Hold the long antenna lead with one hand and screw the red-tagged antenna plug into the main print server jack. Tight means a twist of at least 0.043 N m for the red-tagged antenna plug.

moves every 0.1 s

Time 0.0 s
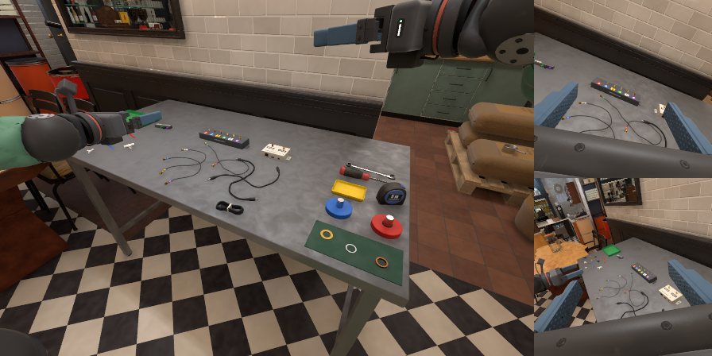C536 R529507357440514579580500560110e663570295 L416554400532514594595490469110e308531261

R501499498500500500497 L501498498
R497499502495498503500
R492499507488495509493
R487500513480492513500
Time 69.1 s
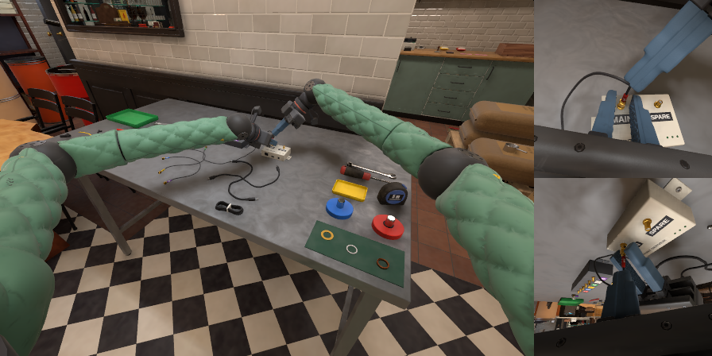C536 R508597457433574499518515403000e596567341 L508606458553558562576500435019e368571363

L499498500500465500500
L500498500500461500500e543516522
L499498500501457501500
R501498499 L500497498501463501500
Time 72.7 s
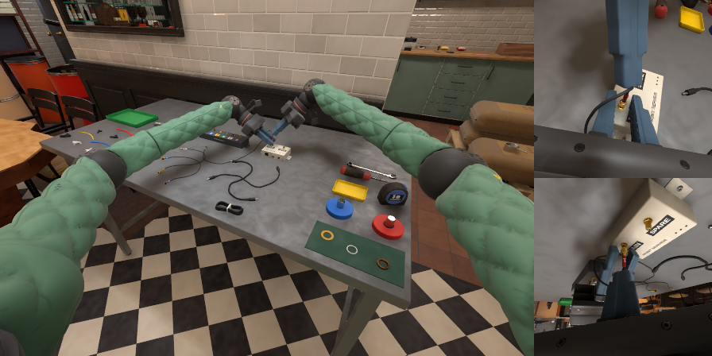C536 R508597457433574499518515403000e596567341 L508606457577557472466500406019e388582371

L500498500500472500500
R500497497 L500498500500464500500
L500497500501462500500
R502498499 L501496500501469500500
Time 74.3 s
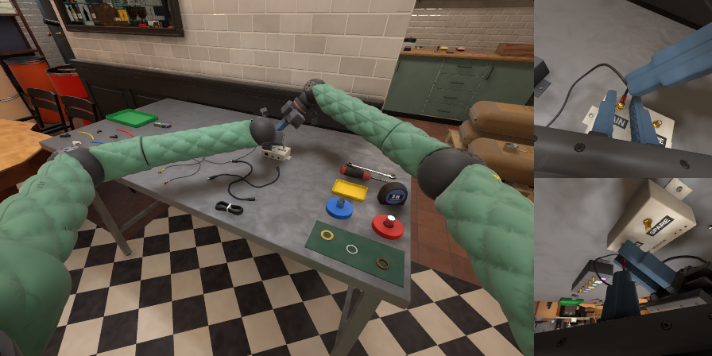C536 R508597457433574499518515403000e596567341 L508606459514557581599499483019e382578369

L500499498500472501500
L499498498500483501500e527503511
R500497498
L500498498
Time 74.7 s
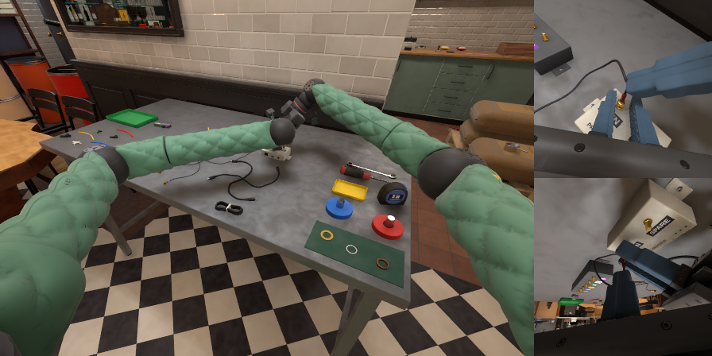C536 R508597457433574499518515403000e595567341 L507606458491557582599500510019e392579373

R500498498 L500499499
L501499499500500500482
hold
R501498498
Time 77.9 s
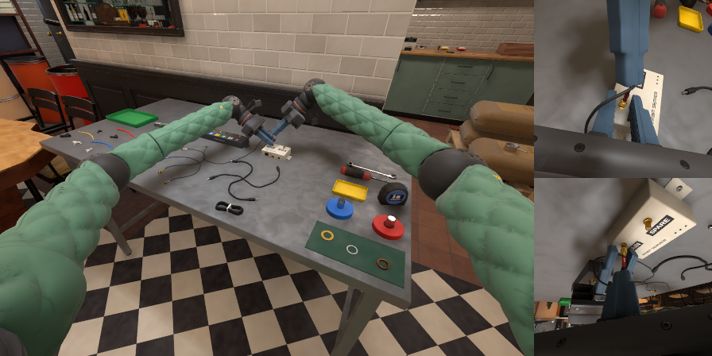C536 R508597457433574499518515403000e596567341 L508607457576557469462500407019e391585371

L501498499500483500500
R501497498 L499498499500471501500
L499498500500463501500
L500497501501461500500e467484485
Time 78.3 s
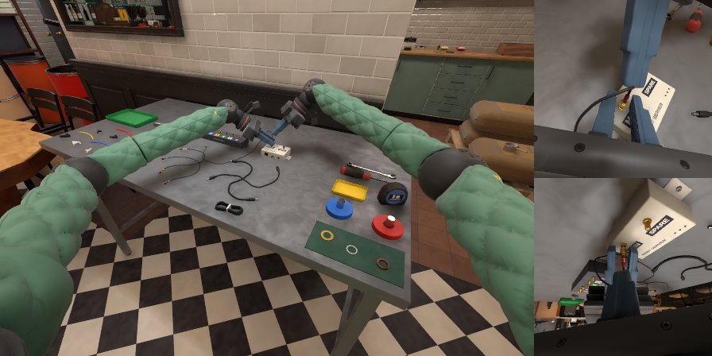C536 R508597457433574499518515403000e596567340 L509607457581558500500500400019e377584365

R501498499 L501497500501467499500
L501497499501474499500
R502498499e486498504 L500499500500476500500
L500497500500477500500e499483502
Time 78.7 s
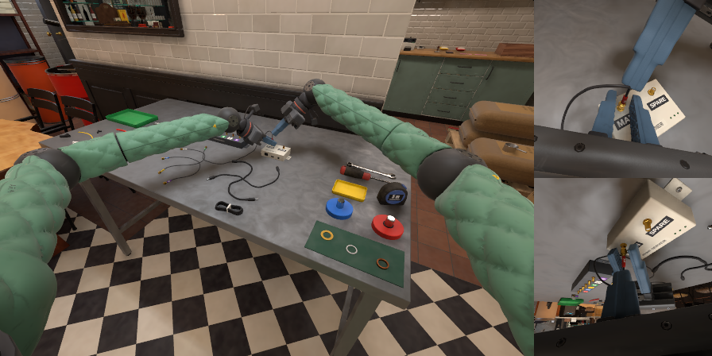C536 R508597457433574499518515403000e596567341 L509607458574558535542500409019e367574361

L500497499500478500500e503485504
R500498498 L501498498500478500500
L501499498500478500500
R500498498 L500499499500476500500
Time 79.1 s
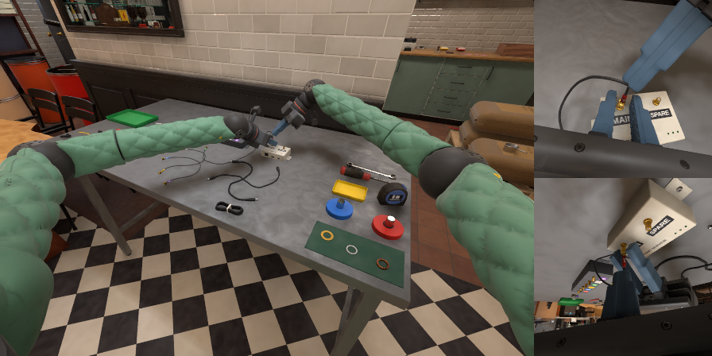C536 R508597457433574499518515403000e596567341 L508607458559558557569500428019e367571362

L500498500500470501500e522515512
L500498500500465501500
L500497499501461500500e541516521
R501498498 L499499499501456500500
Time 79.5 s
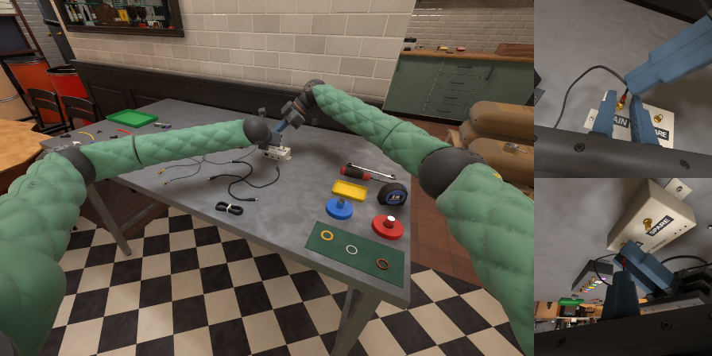C536 R508597457433574499518515403000e596567341 L508607458525558578595500469019e378576367

L500497499501462500500
L500498498500474501500e540506517
L498499498500486501500
R500497498 L499498498500495501482
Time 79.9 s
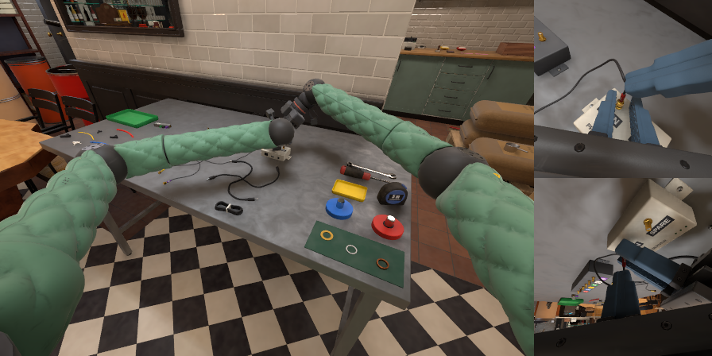C536 R508597457433574499518515403000e595566341 L507606458492557582600500509019e391578373

hold
hold
L502498499500500500500
hold
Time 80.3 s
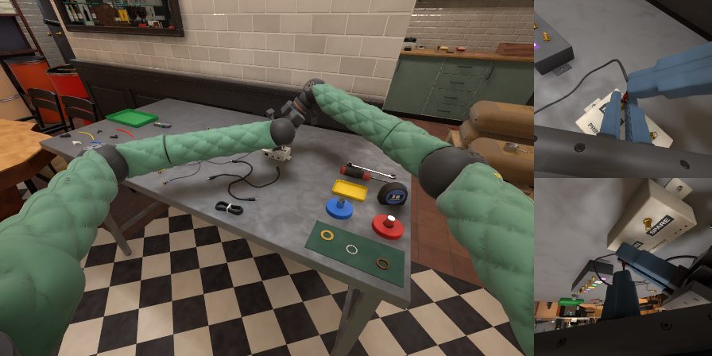C536 R508597457433574499518515403000e596566341 L507606458491557582599500511008e392578373

L503498499500509500500
R501498498 L503498499500520500500
L503499499500529500500
R501498499 L503499499500535501500e464494483
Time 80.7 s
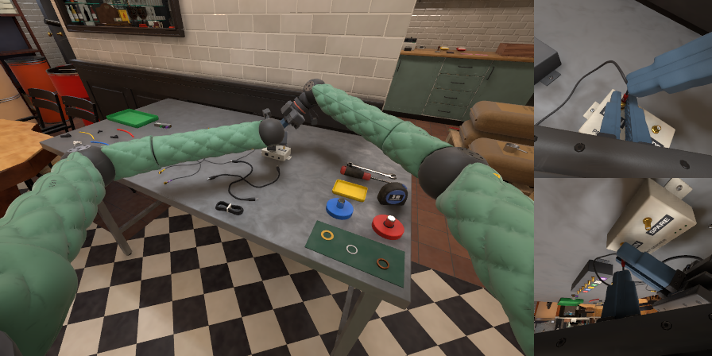C536 R508597457433574499518515403000e596567341 L508606459512557581599499485008e383578370

R501498499 L503499499500538501500
L503499498500539501500
L503499498500533501500e482485491
L503499498501528501500
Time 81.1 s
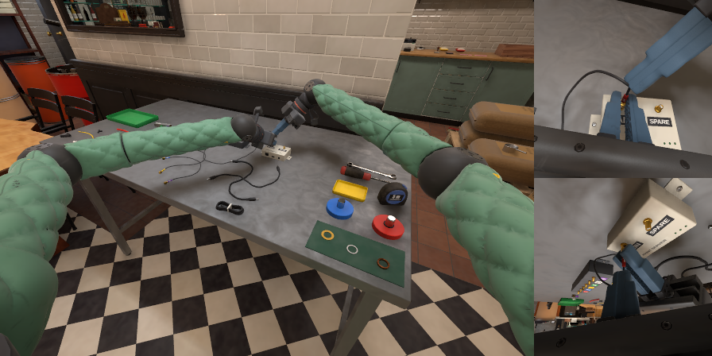C536 R509597458433574499518515403000e596567341 L509606458553558562577499436008e369572363

R502497498 L503499498501524501500
L503499498501523500500
R501497498 L503499498501522500500
L503499499501520501500
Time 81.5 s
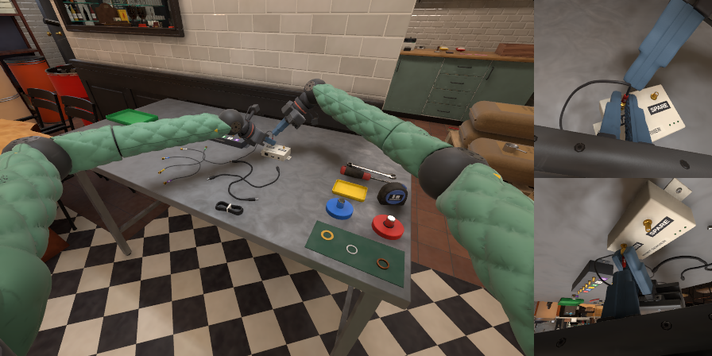C536 R509597457433574499518515403000e596567341 L508606458571558540549499413008e366568362

L503499499501521500500e515529506
L503499499501525500500
L502499498501529499500
L503499498501532499500
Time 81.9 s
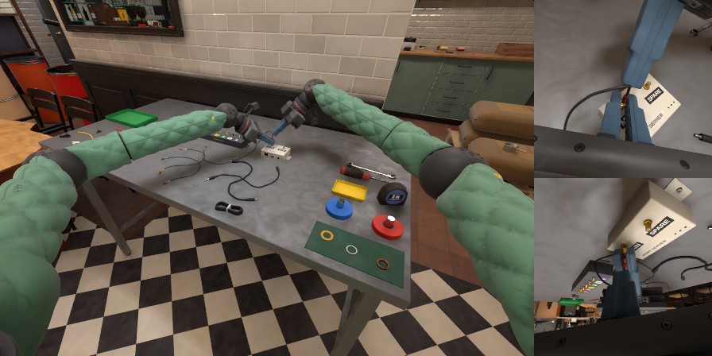C536 R508597457433574499518515403000e596567341 L508606457581558511514499401008e372577363

L503499498501535499500
L503499499502532499500
L501498499502524499500
L502498499501515499511
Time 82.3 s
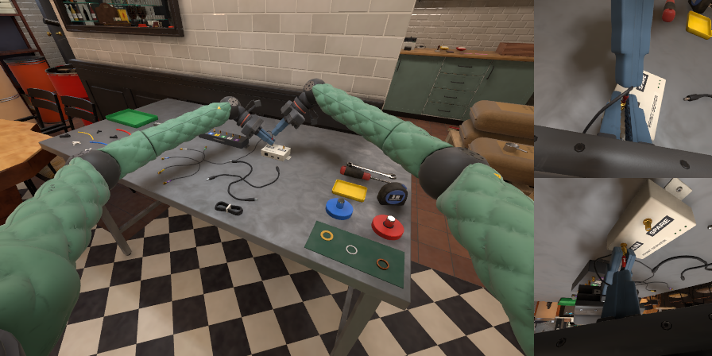C536 R508597457433574499518515403000e596567340 L508606456577558473468499405008e387581370

L501498500501506499500
R500498498
hold
L501499499
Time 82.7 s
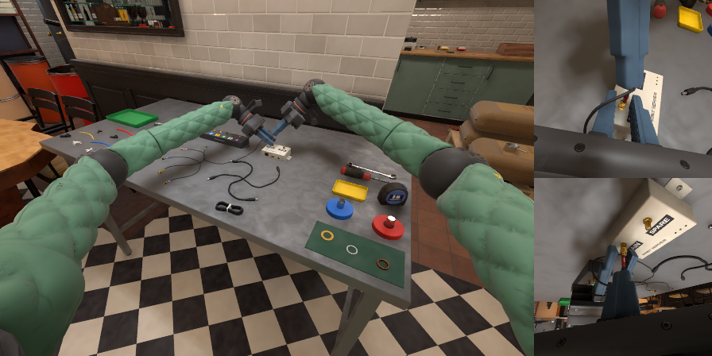C536 R508597457433574499518515403000e596567341 L509606457576557469462500407019e390582372

hold
L500498499500494500500
L500498499500482500500
R500497498 L500498499501472500500
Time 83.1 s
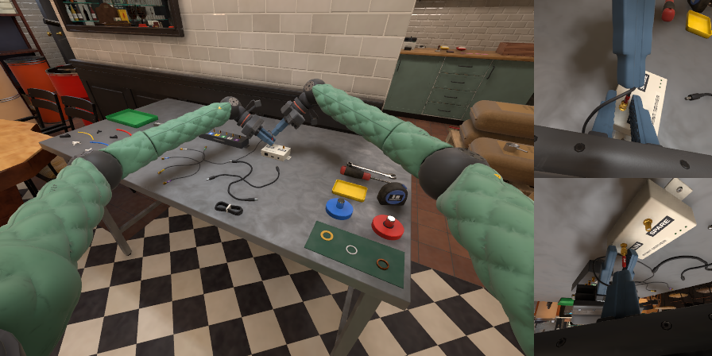C536 R508597457433574499518515403000e596567340 L508607457579558479474500403019e384582369

L500498500501466500500
L501497501500463500500
L501497500500468500500
L501497499501474500500
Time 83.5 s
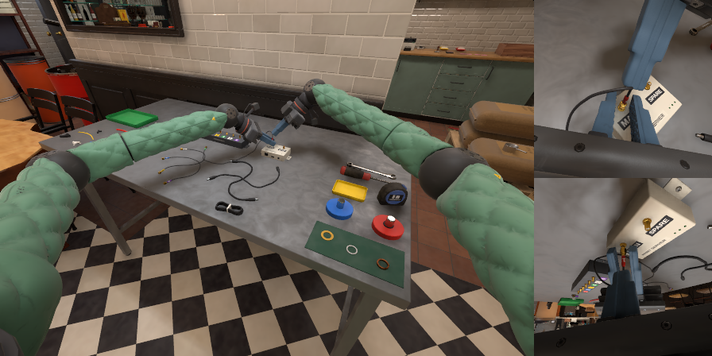C536 R508597457433574499518515403000e596567341 L509607458579558519523500403019e370577363

R501498499 L501497499501477500500
L500498499500477500500
L500498499500477500500
L501498499500478500500
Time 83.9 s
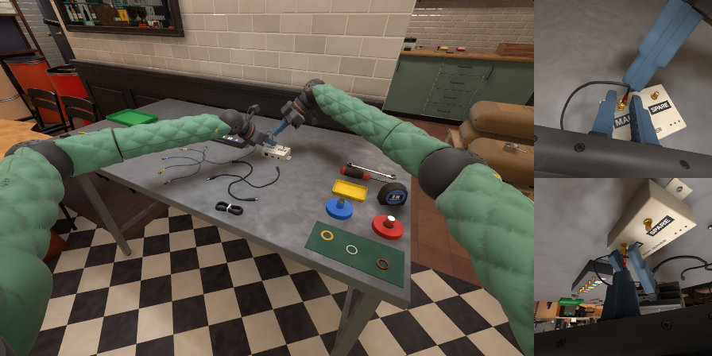C536 R508597457433574499518515403000e596567341 L508607458568558545555500417019e366569361

L501498499500478500500
L500499499500476500500
L500499499500470500500
R500497498 L500499500500465500500
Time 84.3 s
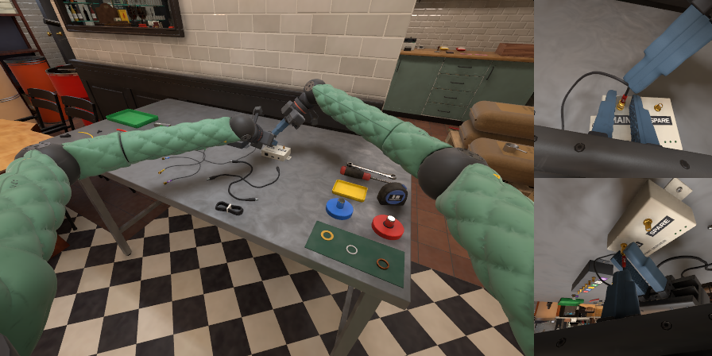C536 R508597457433574499518515403000e596567341 L508607458547558567582500442019e370573363

L500497500501461500500
R501498498 L499497500501457500500e549515524
L500498498500462501500
L500498498500472501500
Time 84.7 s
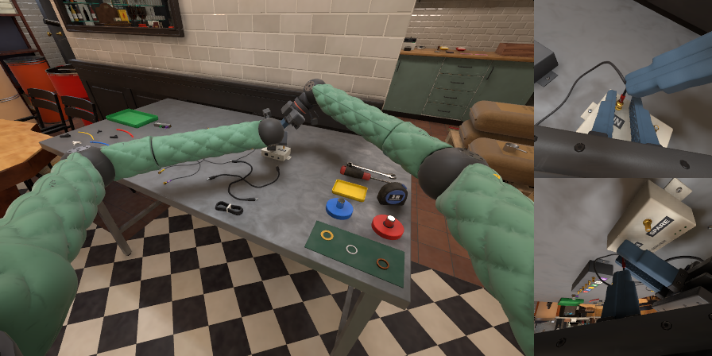C536 R508597457433574499518515403000e596567341 L508606458504557582600500496019e387579371

L499498498500483501500
R499497498
L500498498
hold
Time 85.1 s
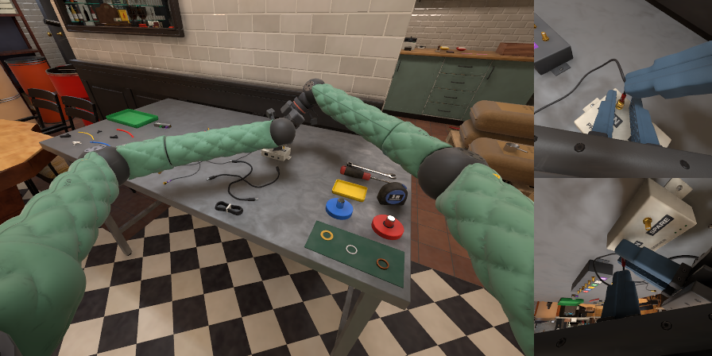C536 R508597457433574499518515403000e595567341 L507606458491557582599500510019e392580373

hold
hold
R501498499 L501498499
L500498499
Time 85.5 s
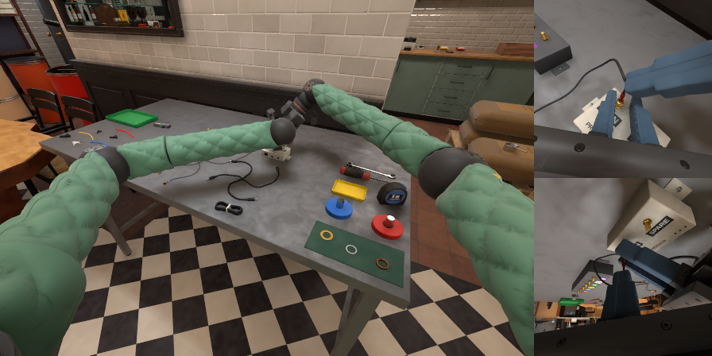C536 R508597457433574499518515403000e595567341 L507606458491557582599500510019e392580373

hold
R501497498
hold
hold
L500498499500500500482
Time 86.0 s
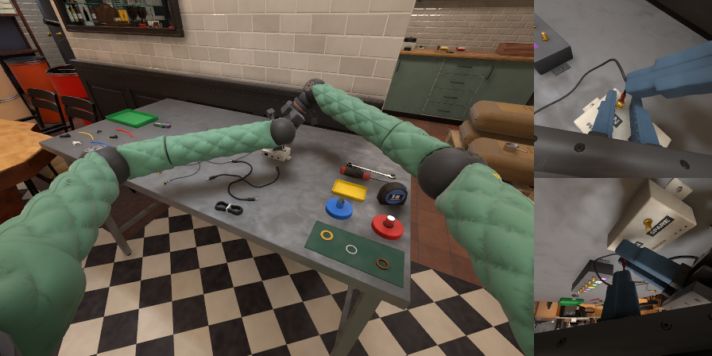C536 R508597457433574499518515403000e595567341 L507606458491557581599500511019e392580373

hold
hold
hold
hold
R501498498
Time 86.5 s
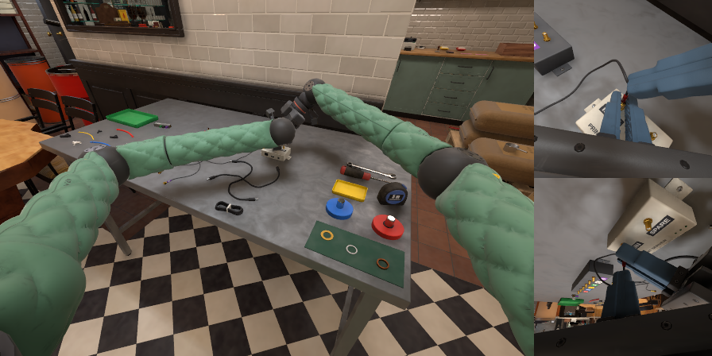C536 R508597457433574499518515403000e596567341 L507606458491557581599500511008e392580373

L502498498500502500500
L503498498500512500500
L503499498500522500500
R500497498 L502499498500531500500e465496484
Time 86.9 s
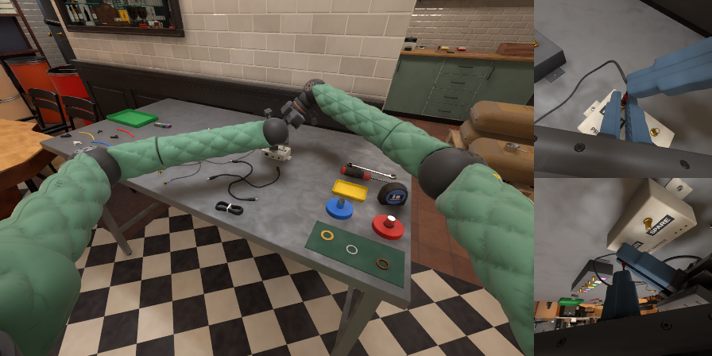C536 R508597457433574499518515403000e596567341 L507606458506557582600500493008e386579371

R502497499 L503499498500536500500
L504500498500538501500
R502498499 L504500497500537502500e476486488
R501498498 L502499497500531501500e485485493
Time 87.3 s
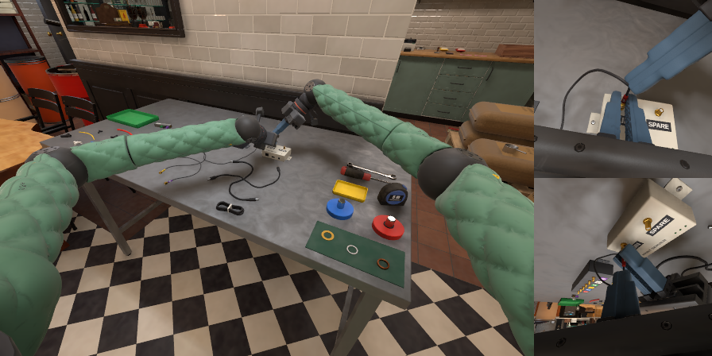C536 R509597458433574499518515403000e597567341 L509607459548558566581500442008e371574364

L502499497501526500500
L502499497501523501500
L503499498501523501500
R500497498 L502499498501521501500
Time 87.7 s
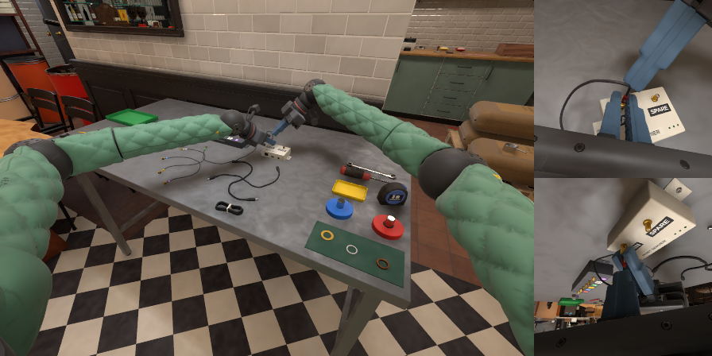C536 R508597457433574499518515403000e596567341 L508606458569558544554500416008e366569361

R501497498 L502499498501521500500e511519505
L502499498501523500500e517531507
L502499498501527500500
L502499498501529500500
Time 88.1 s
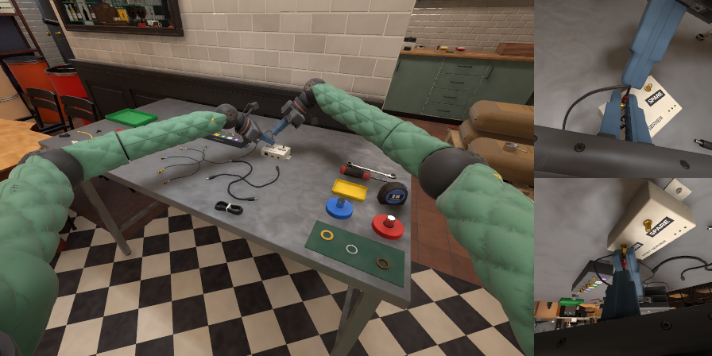C536 R508597457433574499518515403000e596567341 L508606457580558516520499402008e370577362

L502499498501533500500
L502499498501536500500
R500497498 L501499498501530499500
L501499499501520499500
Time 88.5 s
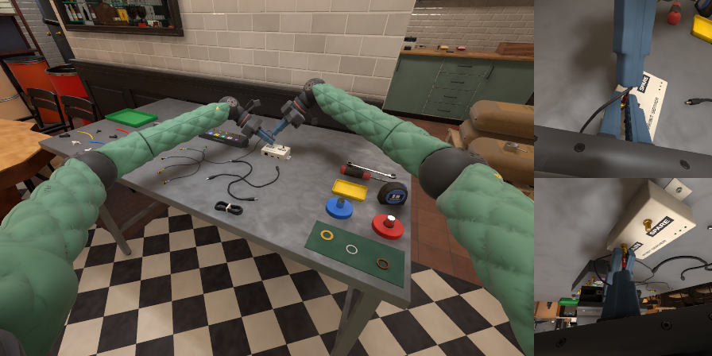C536 R508597457433574499518515403000e596567340 L508606456578557476472499404008e385582369

R501497498 L501499499501511500500
L500499499501504500500
hold
R500498498
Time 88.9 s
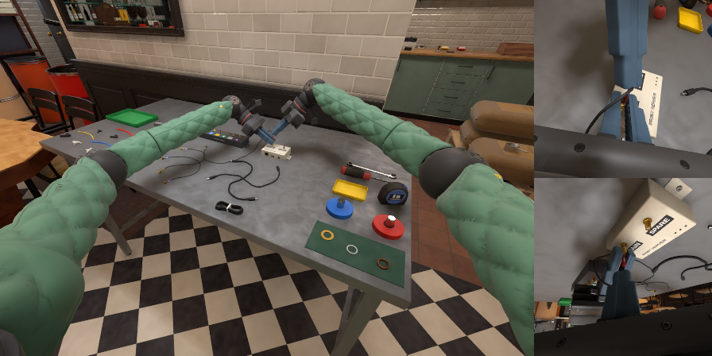C536 R508597457433574499518515403000e596567341 L508606456576557469463500407008e390582371

hold
R501497499
L501499499501500500511
hold
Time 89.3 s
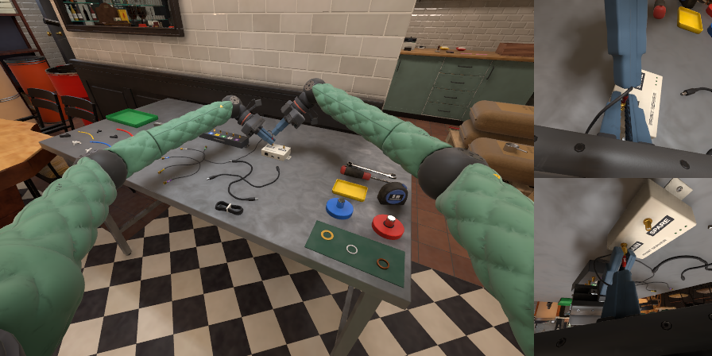C536 R508597457433574499518515403000e596567341 L508606456576557469463500407008e390582372

hold
hold
R501497498 L500498499500495500500
L500498499500484500500
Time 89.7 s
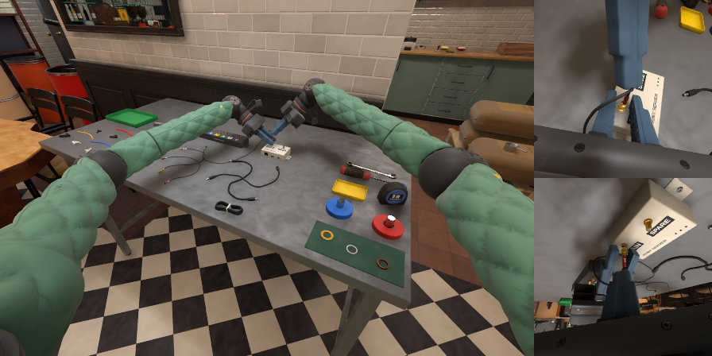C536 R508597457433574499518515403000e596567340 L508606456577557472465500406019e389582371

L500498500500473500500
L500497500500465501500
R501498498 L500497500500462501500
L501496500501467500500
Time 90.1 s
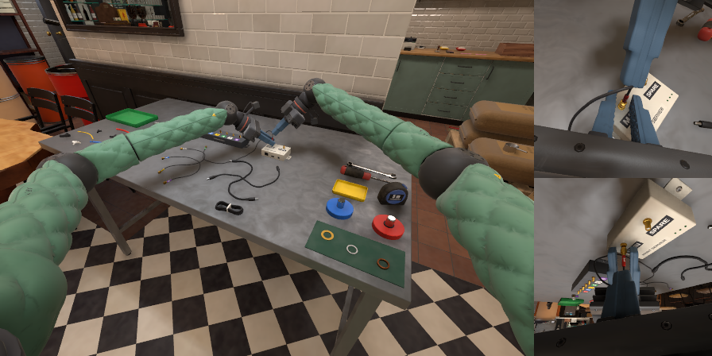C536 R508597457433574499518515403000e596567341 L509606457581558510512500401019e373579364

L501497500501474499500e488484495
R501498499 L501498500501477499500
L500499499500477500500
R501497498 L500498498500479500500
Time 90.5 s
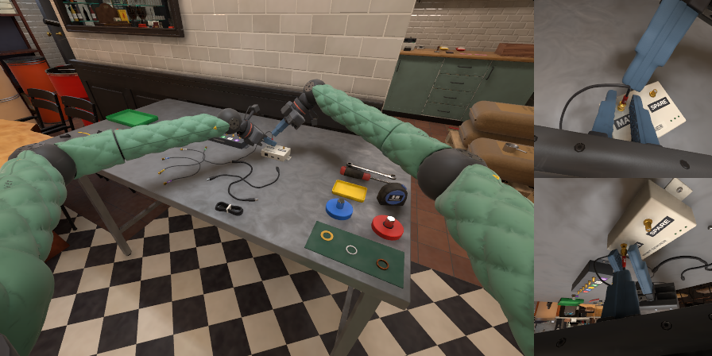C536 R508598457433574499518515403000e596567341 L508607458572558539547500412019e366571361

L501497498500482500500
L501498499500489500500
L501498499500496500482
hold
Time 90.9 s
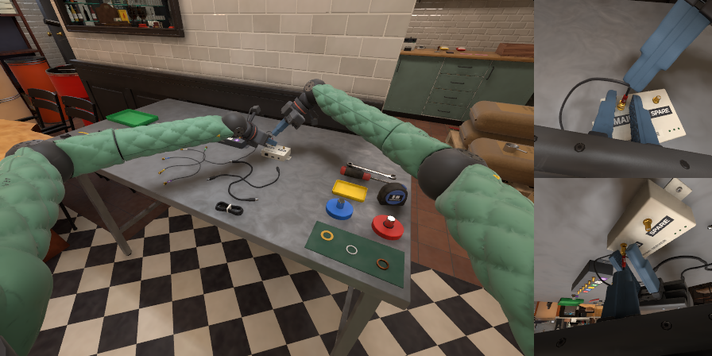C536 R508597457433574499518515403000e596567341 L508607458564557551562500421017e366570361

R500497498
hold
hold
hold
L501498498500506500500
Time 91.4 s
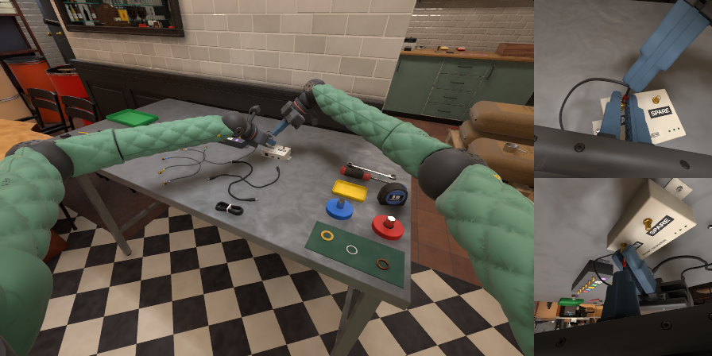C536 R508597457433574499518515403000e596567341 L508607458564558551562500422008e366570361

L501498498500513500500
L501498498500518500500
L501498498501520500500
L501498498501516500500
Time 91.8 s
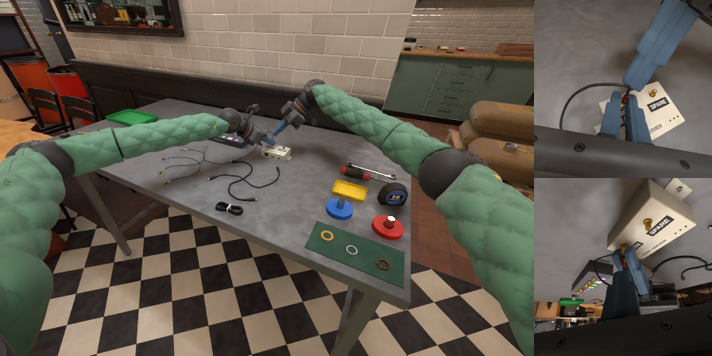C536 R508597457433574499518515403000e596567341 L508607457575558533541499409008e367571361

R501497498 L501498498501511500500e511510506
L501498498501506500500
hold
hold
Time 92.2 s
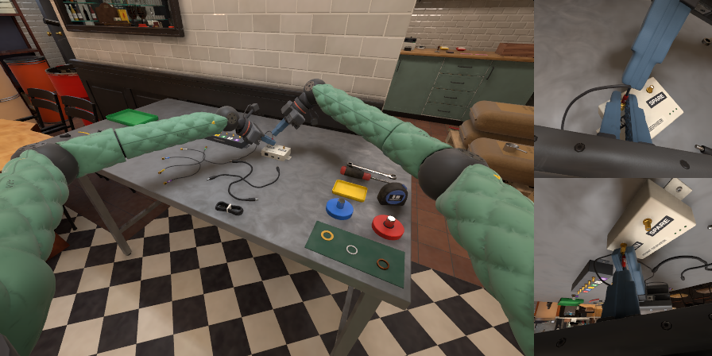C536 R508597457433574499518515403000e596567341 L509607457578557526532500405008e368572362

L501498499500507501500
L501498498500514501500
L501498498500518500500
L501498498501520499500
